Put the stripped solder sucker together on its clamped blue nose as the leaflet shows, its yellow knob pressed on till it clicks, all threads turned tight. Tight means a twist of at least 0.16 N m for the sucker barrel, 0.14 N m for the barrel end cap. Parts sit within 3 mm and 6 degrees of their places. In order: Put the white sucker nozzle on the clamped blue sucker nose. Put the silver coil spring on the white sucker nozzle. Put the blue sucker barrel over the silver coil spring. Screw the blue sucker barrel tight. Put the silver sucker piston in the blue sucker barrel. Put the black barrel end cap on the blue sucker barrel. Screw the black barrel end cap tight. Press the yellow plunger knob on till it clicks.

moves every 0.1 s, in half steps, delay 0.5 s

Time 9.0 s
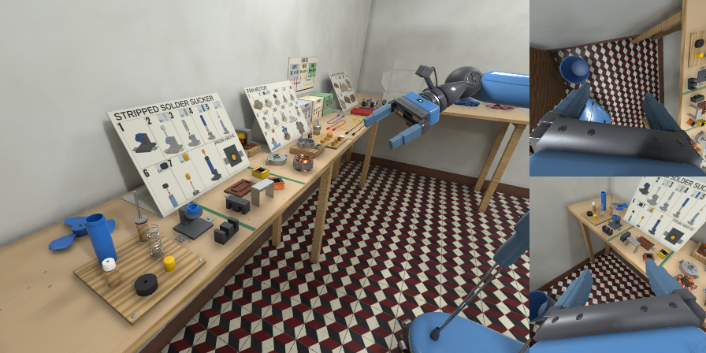C527 R572547405416552486470475592094e702515404 L557541277472596504443480580094e645514292

hold
R504498505499502498500 L503498508497502503500
R509496514499504496500 L509498518492506507500
R515494522500506494500 L512498527490510512500
R516494526499508492500 L515498535487512516500
R519494529498510490500 L516496539485512516500
R521494533498510488500 L518496544484514519500
R521492535498510488500 L520496548484516521500
R522492537498512488500 L521496550484518521500
R525492538497514486500 L521494552485520523500
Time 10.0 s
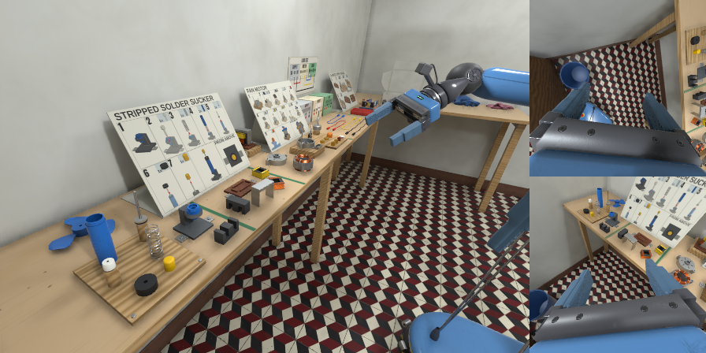C527 R574546409417555489472476593094e702515403 L558541281466594500449482584094e650515295

R525490540497514486500 L523494556486522524500
R525490540497512486500 L524494559486522526500
R525490540497512486500 L524494559486522526500
R525492540497514486500 L524494559490522525500
R525492540497514486500 L521494558492520524500
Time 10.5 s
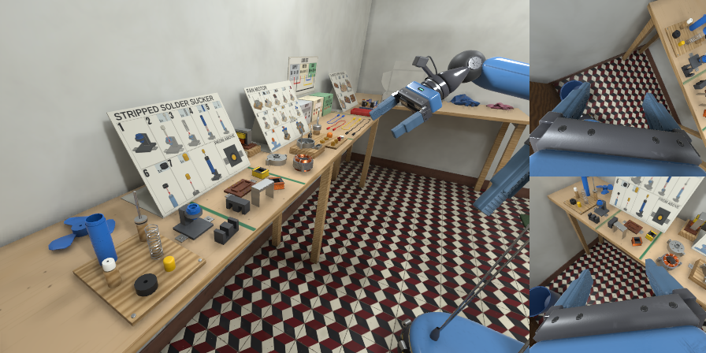C527 R580544418423563496479481596094e703515401 L563539294448585492465488593094e666518299

R524492536500512487500 L520494554494520524500
R521490535500510487500 L521494552493520522500
R520492531498510488500 L521494550494520519500
R519494529498510490500 L517496547498518518500
R516494526499508492500 L515496539499516515500
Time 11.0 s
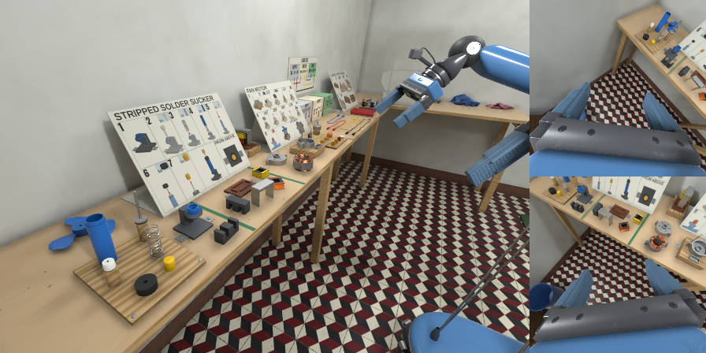C527 R587542429432573503489486598094e701515399 L570538310428570495487494599094e686517296

R514494520499506492500 L514496533499514513500
R509496514498504494500 L510498522499508509500
L503500509500504504500
hold
L500500500
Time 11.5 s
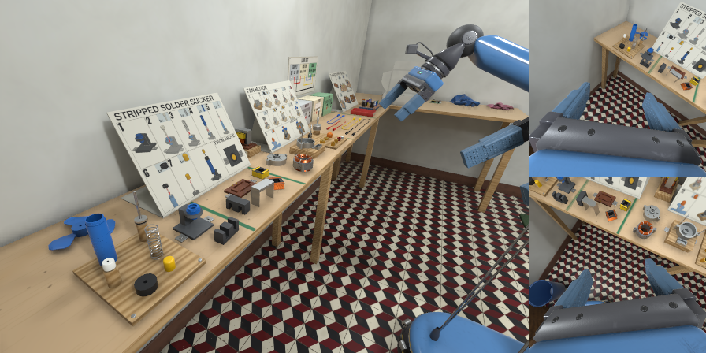C527 R593540438440580508497488599094e697516398 L575536324416555505505499600094e696514289

hold
B501500500
B504500500
B507500500
B511499500
B514499501
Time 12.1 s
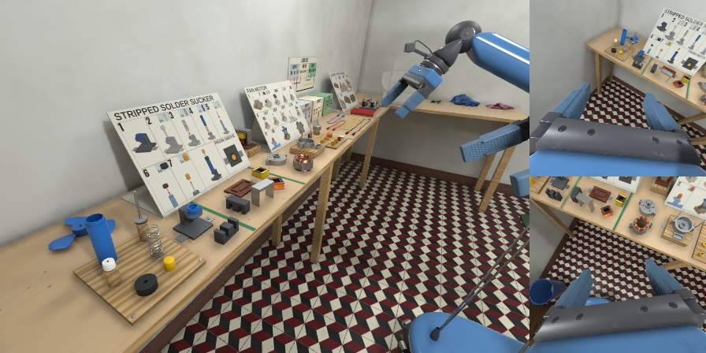C527 R595539441443582508499489599094e694516399 L576536328414550509511500599094e698513286

B518499501
B521499501
B524498501
B527498501
B530498501
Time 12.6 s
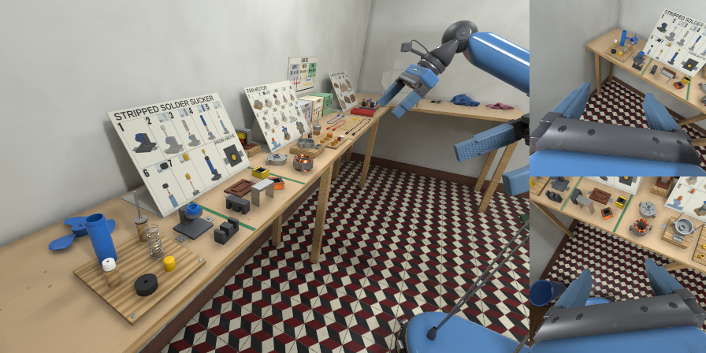C527 R590539441443581508499489599094e690516399 L572536328414550509511500599094e693513287

B532498501
B534498501
B537498501
B539498501
B540498501
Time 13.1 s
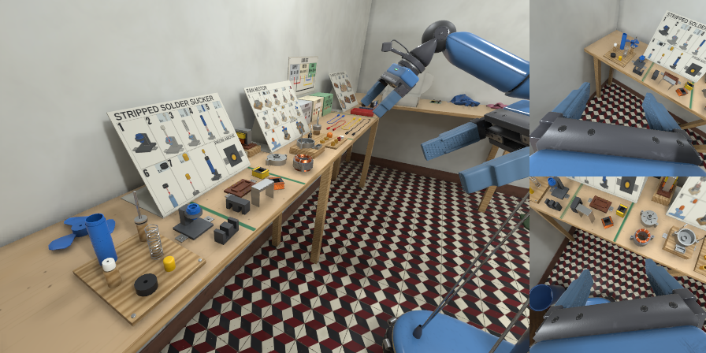C527 R578539442443582508499489599094e679516401 L560536329414550509510500599094e683513288

B541498502
B542497502
B543497502
B544497501
B544498501
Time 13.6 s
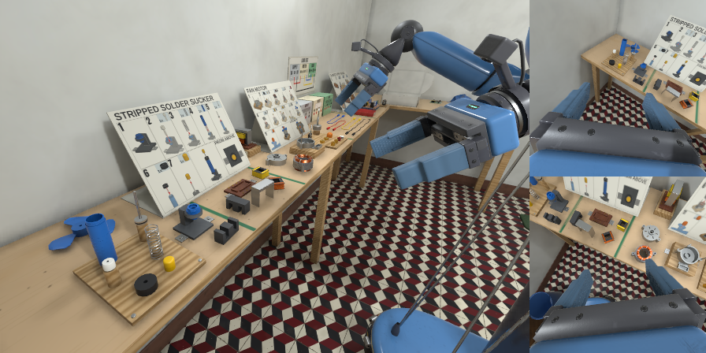C527 R558539444443582508499489599094e660516403 L540536331414550509510500600094e664513290

R500500500 B544498502
B543497502
B542497501
B541498501
B540498502
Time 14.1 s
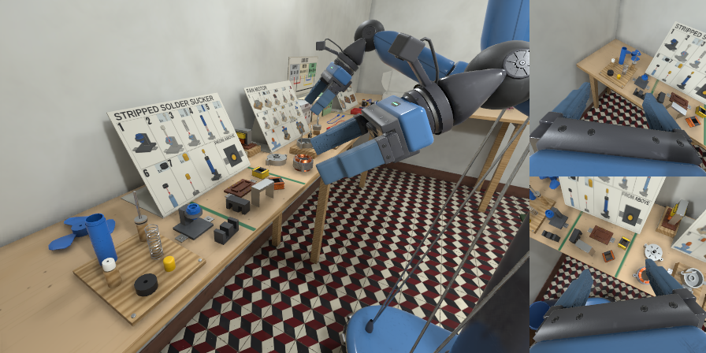C527 R531539447443582508498489599094e632516406 L515536334414550508509500600094e637513294

B538497502
B537498501
B535498501
B532498501
B529498501
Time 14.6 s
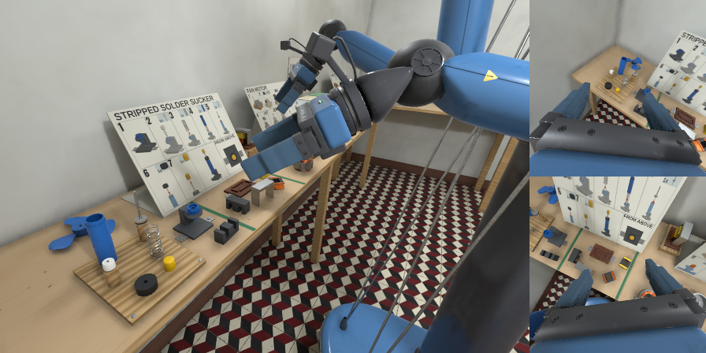C527 R510539449443582507497489599094e613516408 L494536336414550507509500600094e618513296

B527499501
B524499501
B521499501
B517498501
B514499500
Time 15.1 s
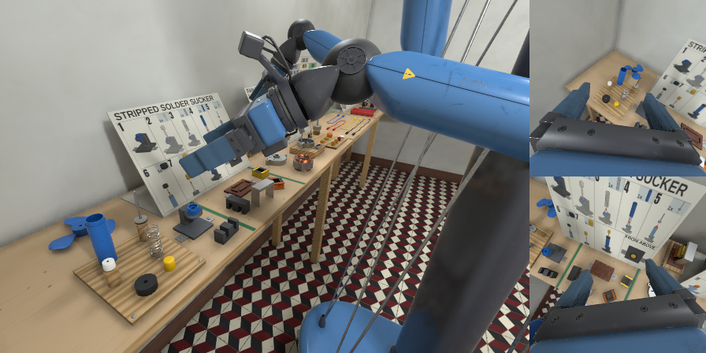C527 R490539450443582507497489599094e593516411 L475536337414550507508500600094e599513298

B511499500
B507500500
B503500500
hold
hold
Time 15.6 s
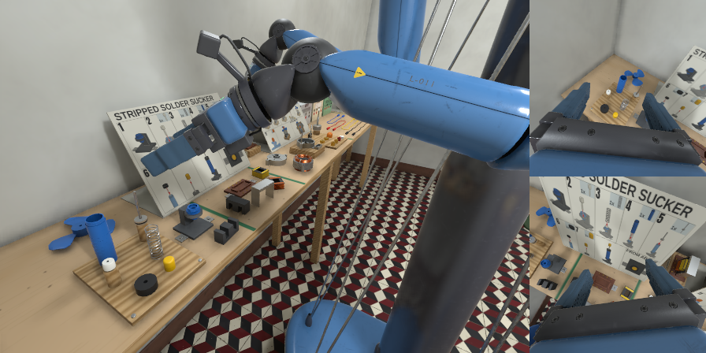C527 R478539451443582507496489599094e580516412 L463536338414550507508500600094e587513299

hold
hold
hold
B501500500
B506503500
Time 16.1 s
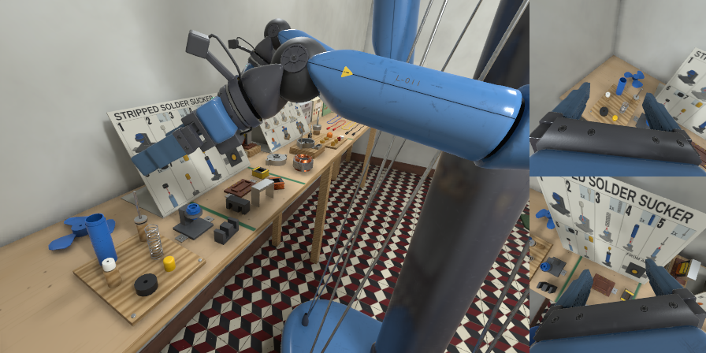C527 R476539451443582507497489599094e577516412 L461536338414550507508500600094e583513300

B516509501
B525513502
B529515502
B529516501
B526514501
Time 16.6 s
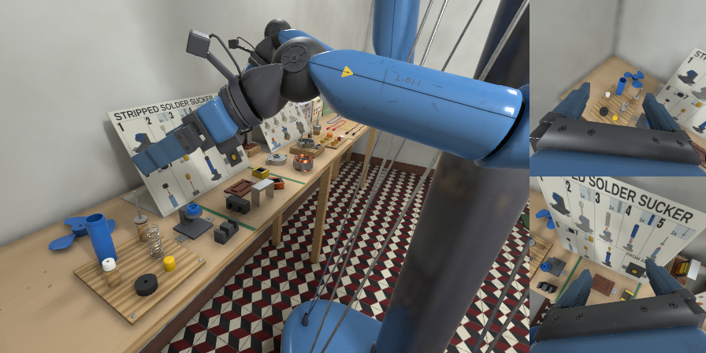C527 R476539451443582507497489599094e577516412 L461536338414550507508500600094e583513300

B518509501
hold
hold
hold
hold
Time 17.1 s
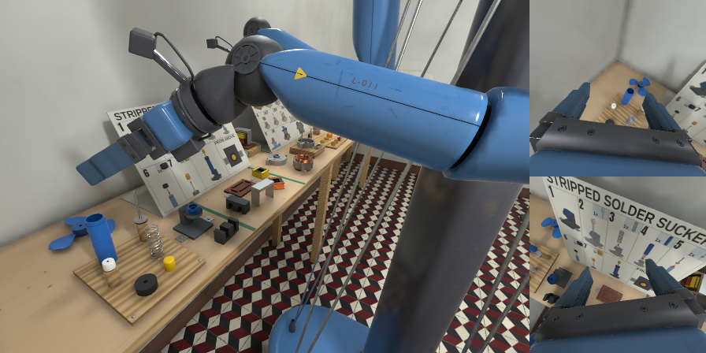C527 R460539444443582507496489599094e564516406 L446536330414550506507500600094e571513294

hold
hold
hold
hold
hold
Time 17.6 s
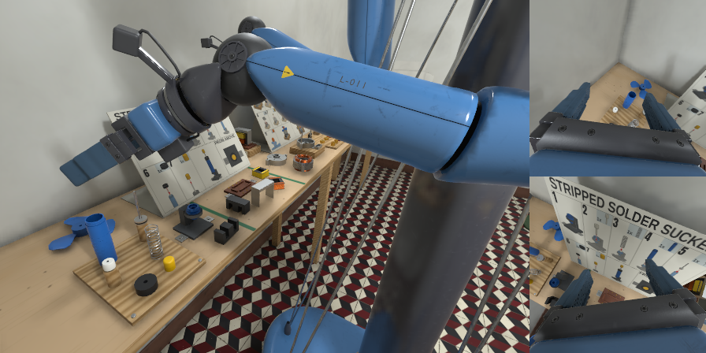C527 R459539443442581506496490599094e559516404 L445535330413550506507500600094e567513292

hold
L501512502500500500460
L497532503501502497460
L493558505500504496460
L492578507500506494500
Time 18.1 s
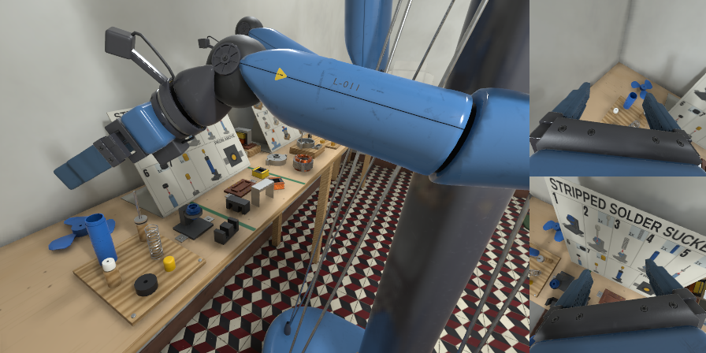C527 R457539442443582506496489599094e559516404 L443536329414550506507500600094e566513291

L495590510500508494460
L498594511498508494472
L498594511498508494500
L495590510499506492500
L496580508500506494500
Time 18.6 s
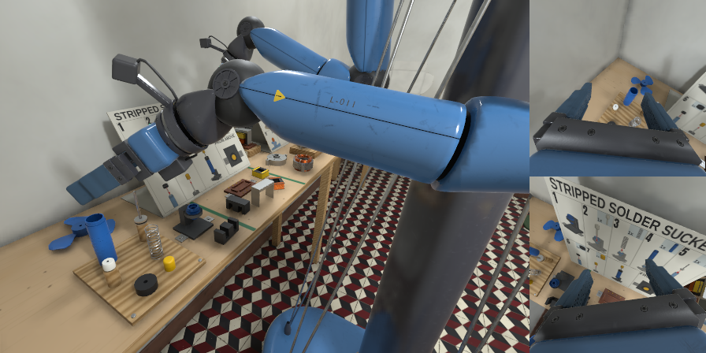C527 R458539442443582506496489599094e559516404 L443545330415552508509500600082e566513292

L498562507500504496500
L500542504499504496500
L500524504
L501512502
hold
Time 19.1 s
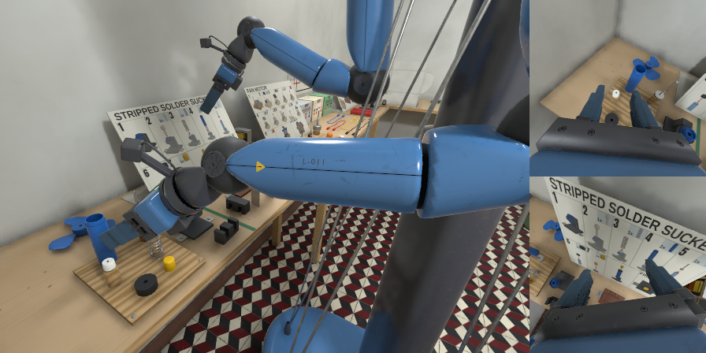C527 R458539442443582506496489599094e559516404 L441570333419557513516500599046e561515295

hold
hold
hold
hold
hold
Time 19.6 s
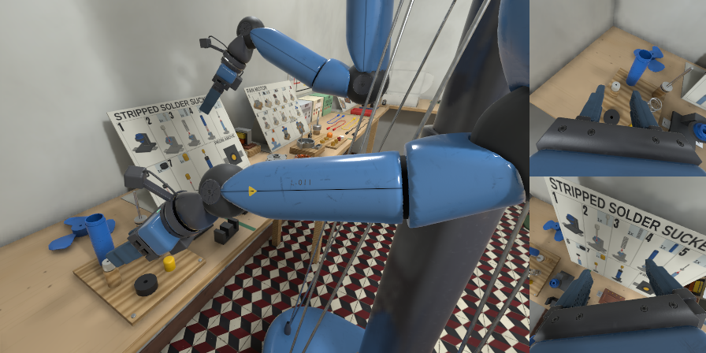C527 R458539442443582506496489599094e559516404 L441579334420558515518500598046e557516297

L499498498
hold
L500500500
hold
L498500501
L492506501
L484512502502500499500
L472520504
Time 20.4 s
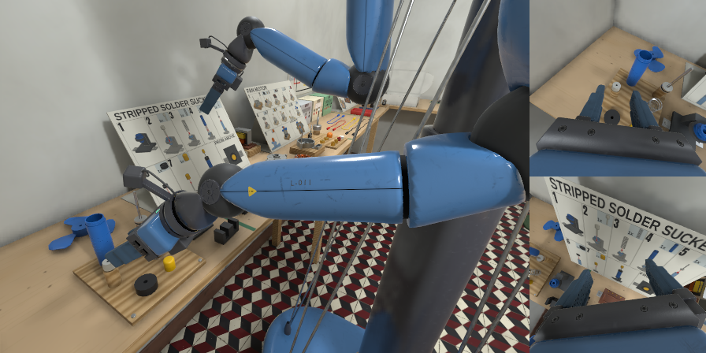C527 R458539442443582506496489599094e559516404 L441579334420559515518500598046e557516297

L466526506
L464526507
L468524505
L476518505
L486510503
L494504502
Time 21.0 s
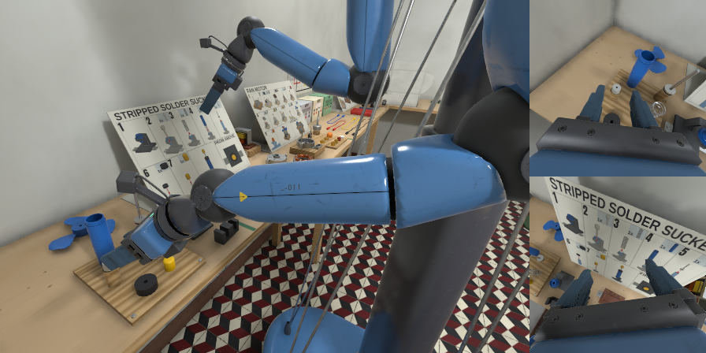C527 R458539442443582506496489599094e559516404 L437582334420559515518499598046e553517299

hold
hold
L500500500499500498468
hold
hold
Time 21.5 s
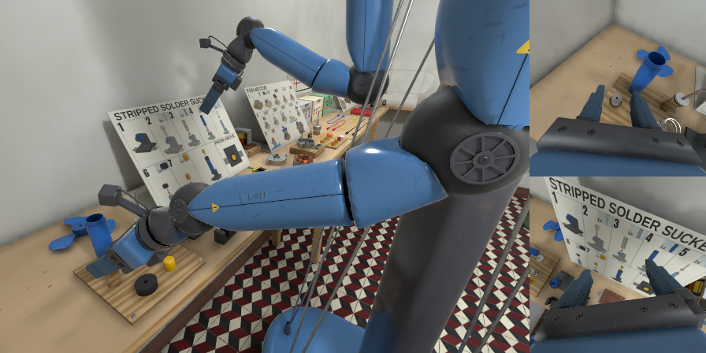C527 R458539442443582506496489599094e559516404 L429587336420559515518499598046e544518302

hold
hold
hold
L500498500
L500486500
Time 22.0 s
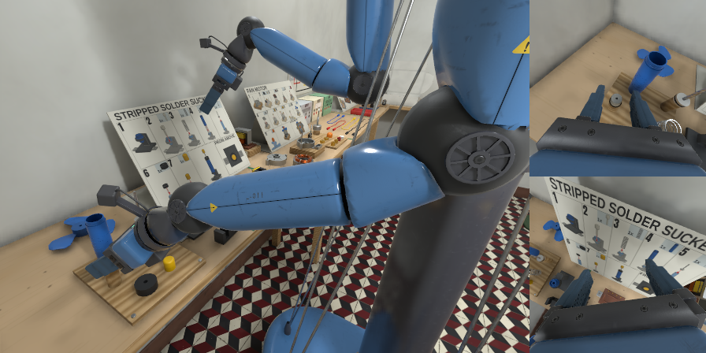C527 R458539442443582506496489599094e559516404 L429588336421559515518500598040e544518303

L500468500
L500446500
L502428499
L500418500
L500416500
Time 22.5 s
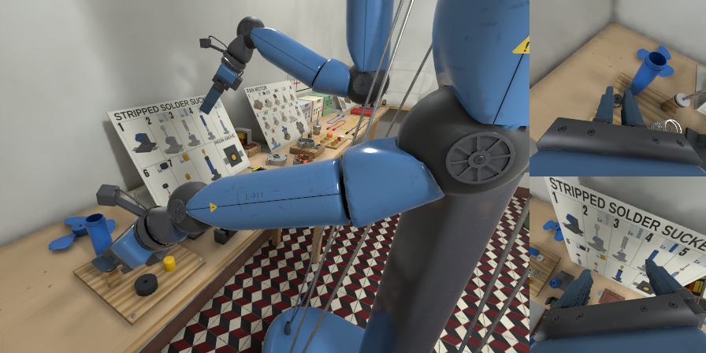C527 R458539442443582506496489599094e559516404 L429586336421559515518500598018e544518302

L500416500
L498418501
L499418503501500502500
L502422506
L514452527501508508500
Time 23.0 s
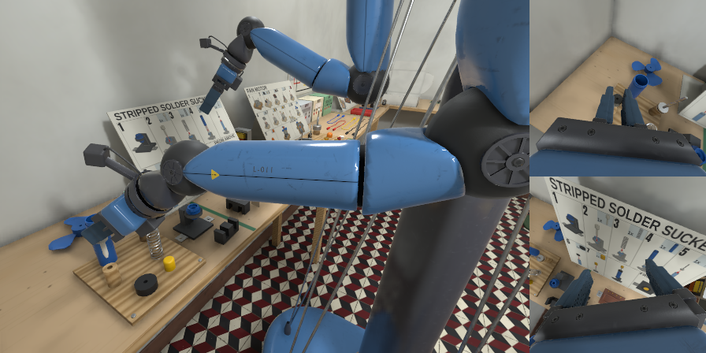C527 R458539442443582506496489599094e559516404 L430570336421559515518500598018e549517301

L523486551504516516500
L529526562504522518500
L534556564505524513500
L537570561502524506500
L538572556499520496500
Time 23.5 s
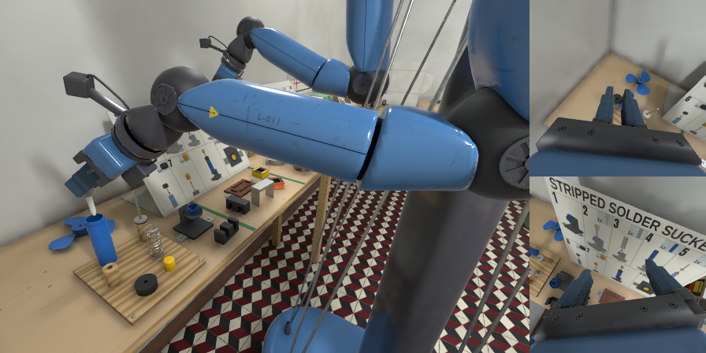C527 R458539442443582506496489599094e559516404 L431548338420557517521500598018e552517299

L535566549496516489500
L531554538494512485500
L522538526495508487500
L514522516497504491500
L507510506
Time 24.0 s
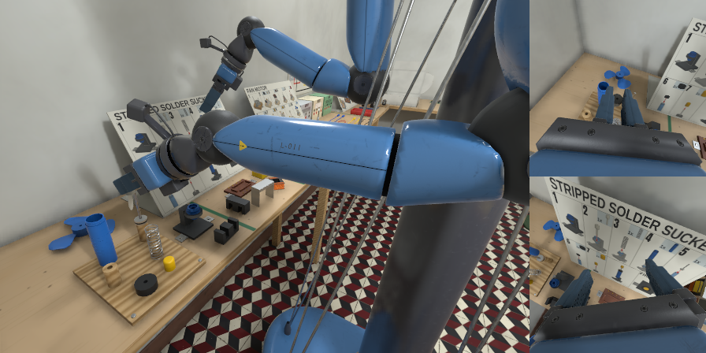C527 R458539442443582506496489599094e559516404 L439559353420550533538500592018e555516296

hold
hold
L509500512500504500500
L518500525500508500500
L530498547500512500500
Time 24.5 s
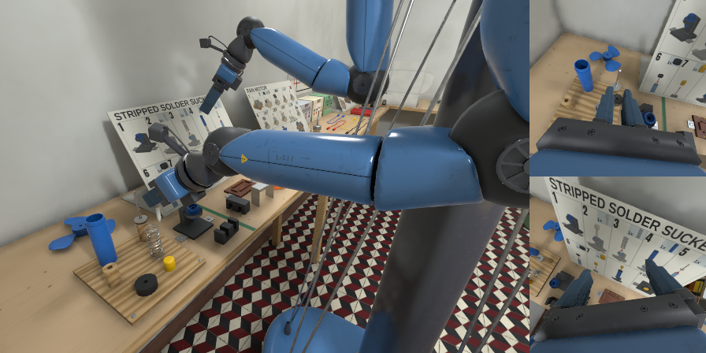C527 R458539442443582506496489599094e559516404 L445570361428559537545500589018e552517296

L541498564500516500500
L541500566499516498500
L538502556499516498500
L528502541500512500500
L519506527500508500500
L507512514
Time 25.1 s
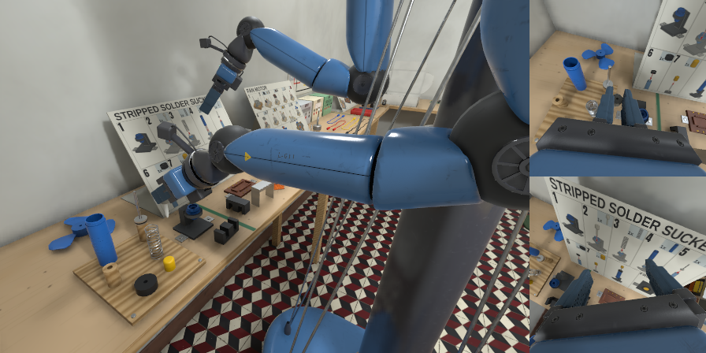C527 R458539442443582506496489599094e559516404 L448570367430559541550500587018e551517295

L502514506
L501516502
L502518499
L502516499
L500512500
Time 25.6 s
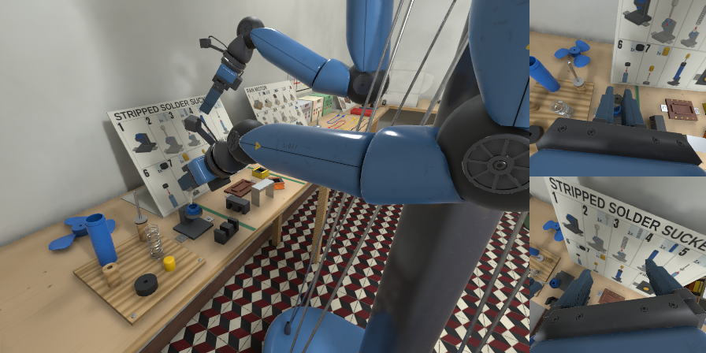C527 R458539442443582506496489599094e559516404 L457571380435559548560500580018e548517295

L500506500
L499502498
hold
hold
L500510500
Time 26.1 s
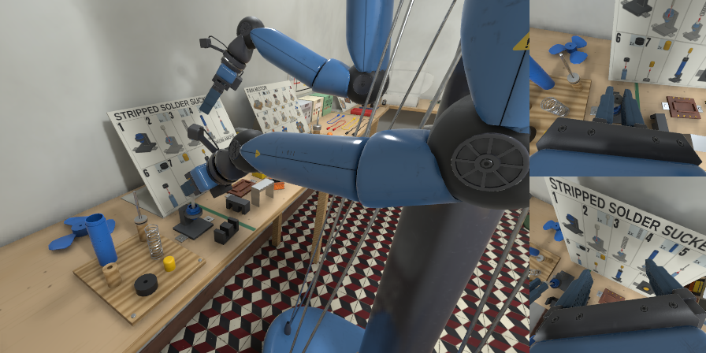C527 R458539442443582506496489599094e559516404 L457576381436559548560500580018e547517296

L500520500
L500526500
L500528500
L502524499
L502516499
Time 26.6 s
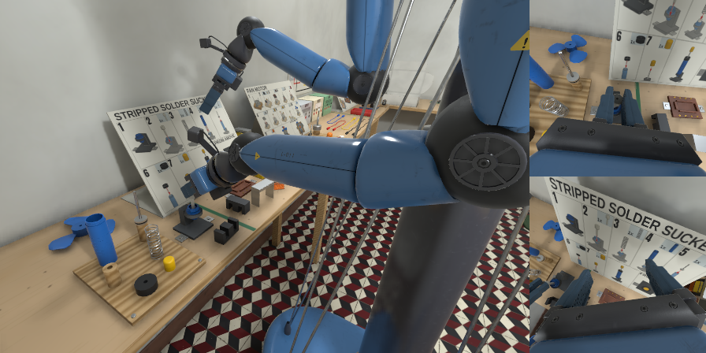C527 R458539442443582506496489599094e559516404 L457577381436559548560500580018e547517297

L500508500
L502504499
hold
hold
L502500499500500500534
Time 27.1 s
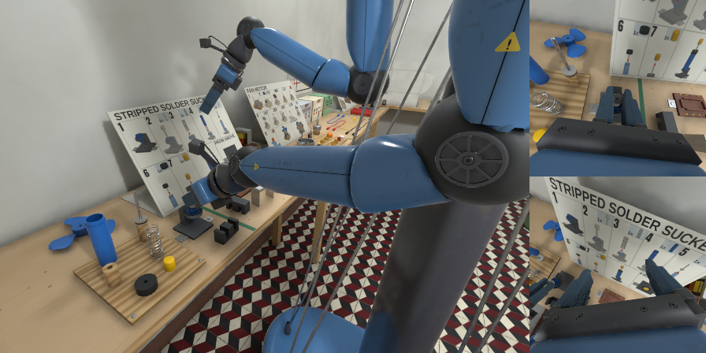C527 R458539442443582506496489599094e559516404 L457583381436559548560500580018e545518298

hold
hold
hold
hold
hold
hold
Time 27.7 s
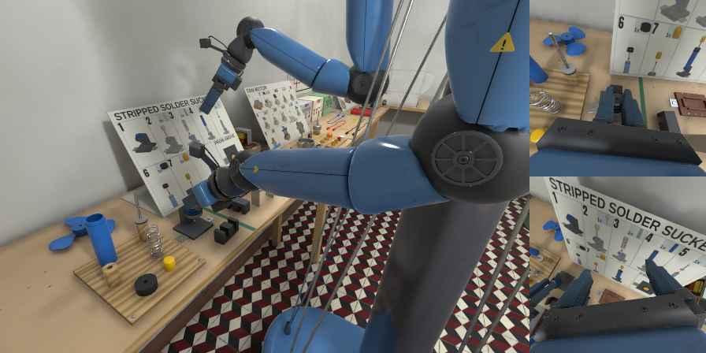C527 R458539442443582506496489599094e559516404 L457584381436559548560500580018e545518299

hold
L503494497
L513486489
L517480466500496500500
L511476436500488500500
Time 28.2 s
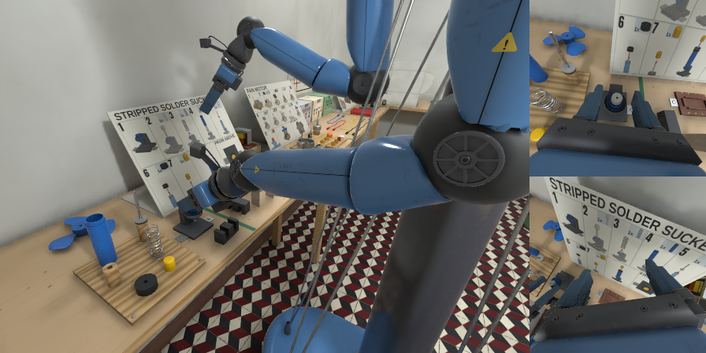C527 R458539442443582506496489599094e559516404 L457584381436559548560500580052e545518299

L497480416500480500500
L478490406499474498500
L469496409499474498500
L472498423500476500500
L477500443498482501500
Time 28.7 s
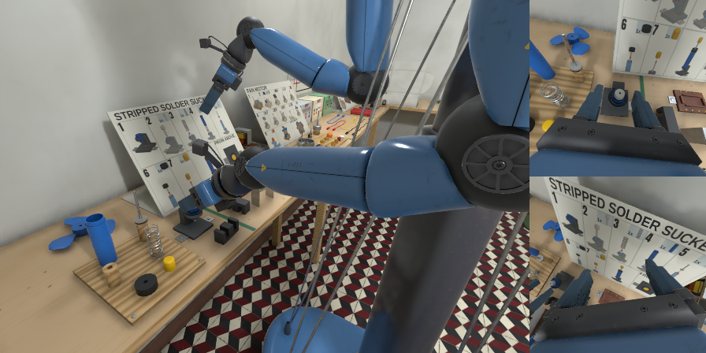C527 R458539443443582506496489599094e559516404 L460580373434559546557500582052e551517293

L484500461498488501500
L492500479
L497500492500496500500
L499498496500498500500
hold
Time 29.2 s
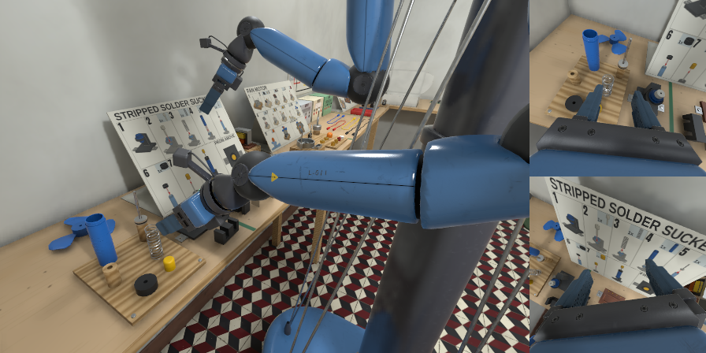C527 R458539442443582506496489599094e559516404 L455579353427560532540499592052e558515291

L500500500
L495504504
L488508509
L479514512
L470522517
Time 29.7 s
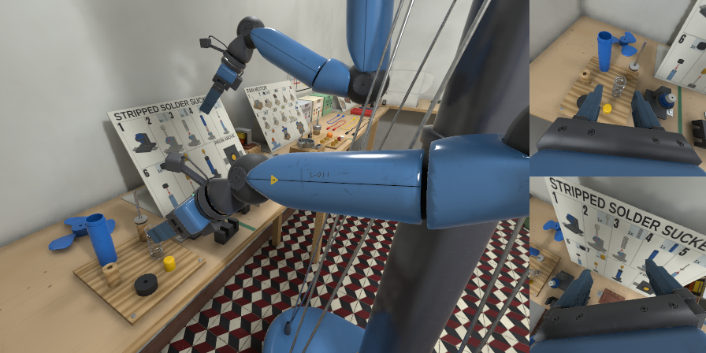C527 R458539442443582506496489599094e559516404 L453579349426560528536500593052e559515291

L466526517
L467526514
L473520512
L482514509
L491508503
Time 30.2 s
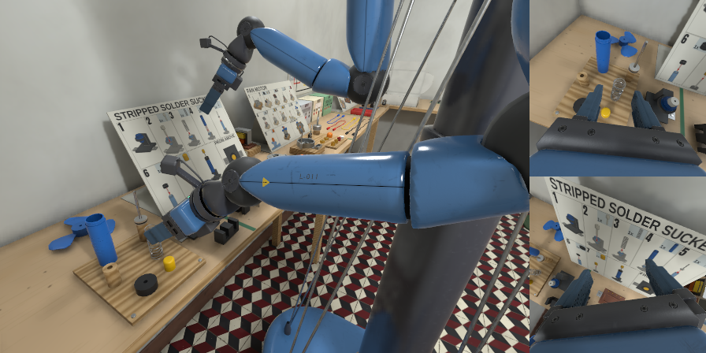C527 R458539442443582506496489599094e559516404 L449582351425560529536500593052e555516295

hold
hold
hold
hold
L500500500500500500469
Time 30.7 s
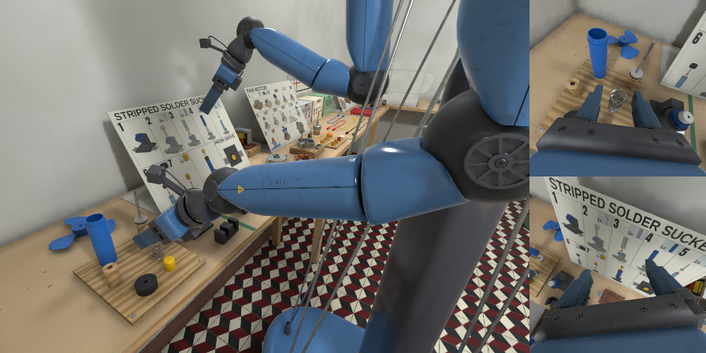C527 R458539442443582506496489599094e559516404 L442587354426560528536500593052e548517299

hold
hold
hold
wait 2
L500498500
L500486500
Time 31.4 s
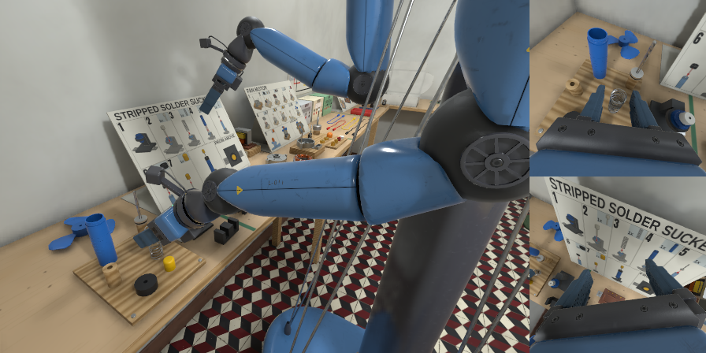C527 R458539442443582506496489599094e559516404 L442587354426560528536500593038e547518299

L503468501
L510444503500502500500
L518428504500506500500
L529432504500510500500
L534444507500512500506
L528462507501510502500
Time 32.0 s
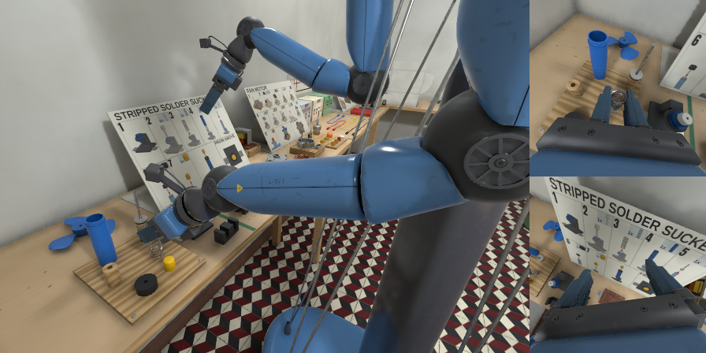C527 R458539442443582506496489599094e559516404 L442585354426560528536500593025e548518299

L517478506501506502500
L508490504
hold
hold
hold
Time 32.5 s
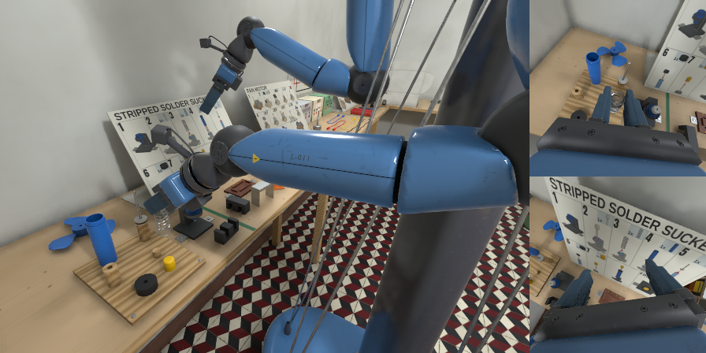C527 R458539442443582506496489599094e559516404 L449569356428561534542500591025e556516294

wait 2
L503498514500504500500
L507496531500508500500
L515494558499512498500
L521492580499516498500
L522492582500518500500
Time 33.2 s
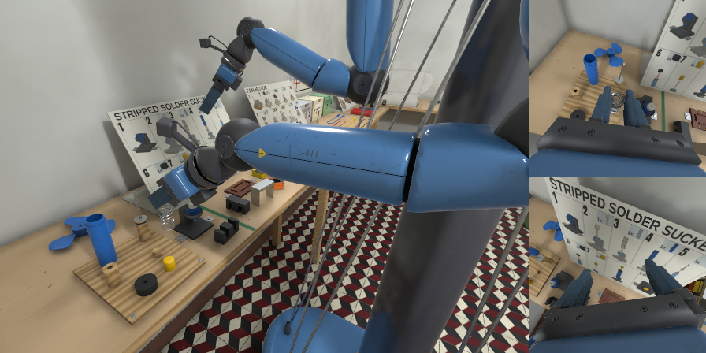C527 R458539442443582506496489599094e559516404 L450567356428560535544500590025e558515292

L521492573500518500500
L516496556502514499500
L511502536502508499500
L506508517500504500500
L502512506
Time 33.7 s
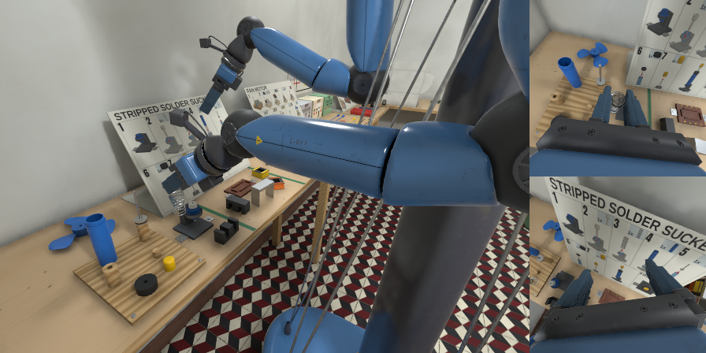C527 R458539442443582506496489599094e559516404 L454565370432561542553500585025e553516293

L501516502
L500514500
L500508500
hold
hold
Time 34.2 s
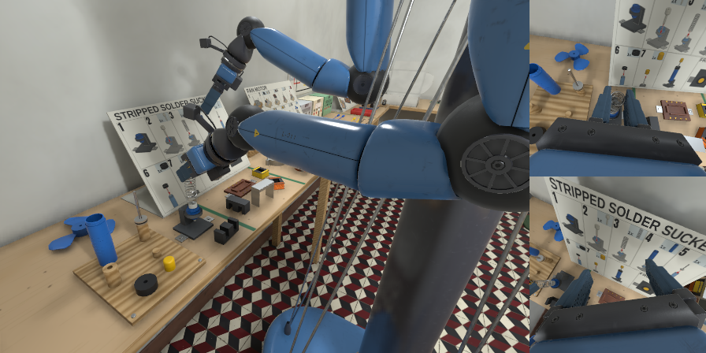C527 R458539442443582506496489599094e559516404 L457566381436560548560500580025e548517295

hold
L500506500
L500512500
L500508500
hold
hold
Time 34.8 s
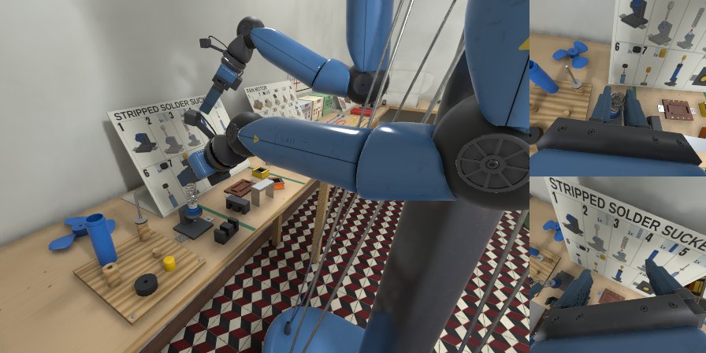C527 R458539442443582506496489599094e559516404 L457569381436560548560500580025e548517296

L500500500500500500535
hold
hold
hold
hold
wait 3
